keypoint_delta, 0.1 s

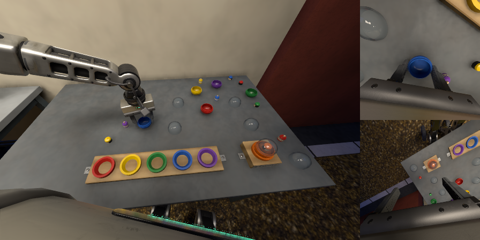R 372 82 155, 0 100 0, -98 0 18, 110. L -154 404 322, -1 100 -1, -94 -1 -34, 58. Base. Head 10 51. Camera 431, 0 77 63, 100 0 0

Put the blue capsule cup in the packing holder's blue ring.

R500500500 L511466488507501499495500503 B500500500 E499500
